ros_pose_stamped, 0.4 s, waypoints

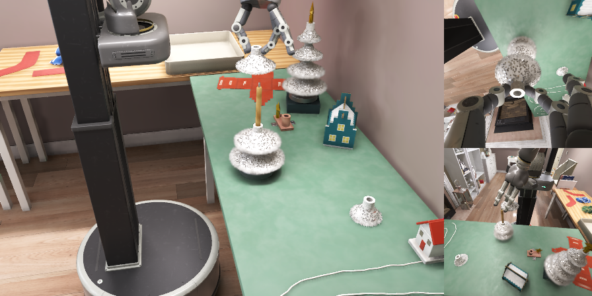R 408 -156 393, -12 -30 -94, 93 -37 0, 25, tips 0 -26 176, 30 97 176, 0 22 178, -30 99 175. Camera 147 -1252 793, 12 83 -55, 99 -15 -2
pose: {position: {x: 0.4085, y: -0.1562, z: 0.3928}, orientation: {x: 0.817, y: 0.552, z: -0.138, w: 0.093}}
gripper: {position: 0.0251}
thumb: {thumb_x: 0.0000, thumb_y: -0.0263, thumb_z: 0.1756}
index: {index_x: 0.0303, index_y: 0.0968, index_z: 0.1757}
middle: {middle_x: 0.0000, middle_y: 0.0220, middle_z: 0.1778}
ring: {ring_x: -0.0303, ring_y: 0.0992, ring_z: 0.1748}

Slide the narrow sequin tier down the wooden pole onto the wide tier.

pose: {position: {x: 0.4080, y: -0.2068, z: 0.3902}, orientation: {x: 0.807, y: 0.565, z: -0.139, w: 0.100}}
gripper: {position: 0.0106}
thumb: {thumb_x: 0.0000, thumb_y: -0.0195, thumb_z: 0.1737}
index: {index_x: 0.0303, index_y: 0.0947, index_z: 0.1758}
middle: {middle_x: 0.0000, middle_y: 0.0107, middle_z: 0.1740}
ring: {ring_x: -0.0303, ring_y: 0.0987, ring_z: 0.1751}
